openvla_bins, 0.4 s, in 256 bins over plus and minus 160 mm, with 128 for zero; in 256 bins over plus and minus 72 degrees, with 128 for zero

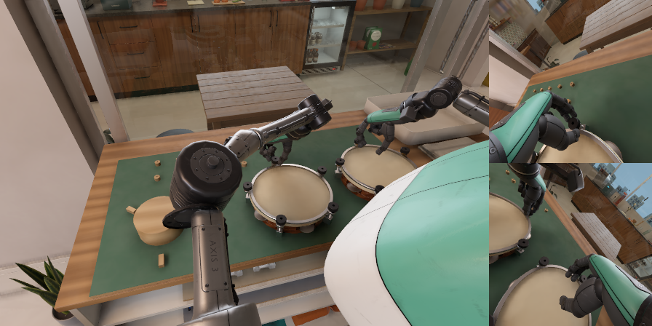R 365 -48 751, 2 77 63, -62 -49 62, 36, tips 15 21 124, 24 73 126, 7 72 125, -10 40 66, -22 39 60. L 93 -14 776, 1 77 63, 75 41 -52, 20, tips 15 -29 124, 24 -64 126, 6 -64 125, -9 -40 66, -22 -39 60. Base. Camera 569, -1 -77 -64

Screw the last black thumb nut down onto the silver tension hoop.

128 128 128 128 128 128 96 128 128 128 128 128 128 128 128 128 128 128 128 128 128 128 128 130 129 129 170 162 7 129 111 124 127 138 126 128 138 126 128 128 124 129 128 126 128 128 128
